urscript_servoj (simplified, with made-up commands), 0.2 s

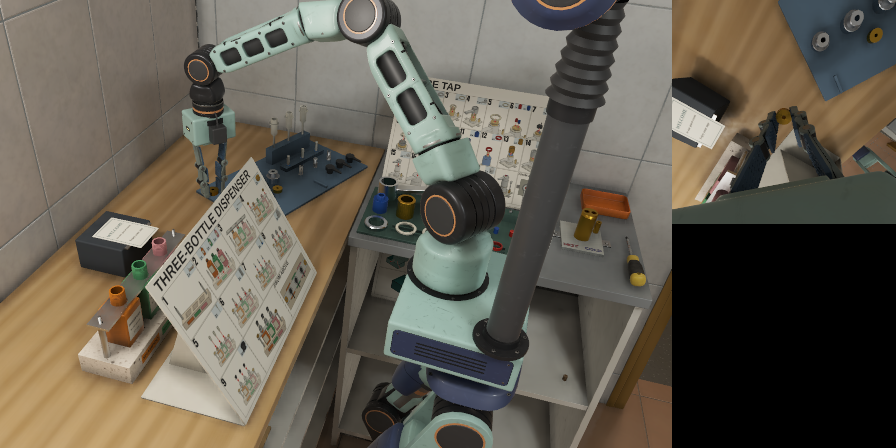R joints 36 43 34 83 -26 62 -141, 583 -138 989, 0 0 -100, -59 -81 0, 23. Torso joints 391. Base. Camera -11 902 1722, 23 -79 -57, -95 -32 7
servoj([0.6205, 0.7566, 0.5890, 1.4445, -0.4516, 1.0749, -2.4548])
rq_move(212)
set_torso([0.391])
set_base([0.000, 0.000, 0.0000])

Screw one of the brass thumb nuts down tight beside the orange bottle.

servoj([0.5261, 0.7211, 0.6043, 1.4582, -0.4389, 1.0994, -2.3605])
rq_move(230)
set_base([0.000, 0.000, 0.0003])
